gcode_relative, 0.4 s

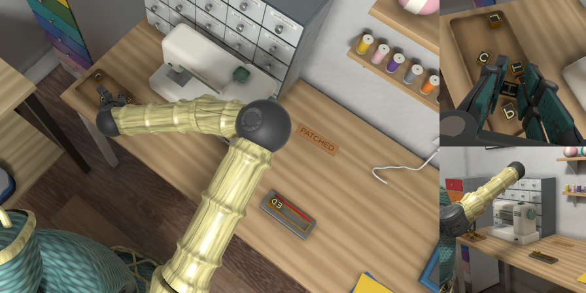R 624 244 99, 54 42 -72, 62 -78 1, 23. Camera 176 -281 1286, 36 11 -93, 44 -90 6

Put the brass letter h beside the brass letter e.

G91 G1 X-11.7 Y-118.5 Z0.0 A0.0 B0.3 C6.9 S14.3
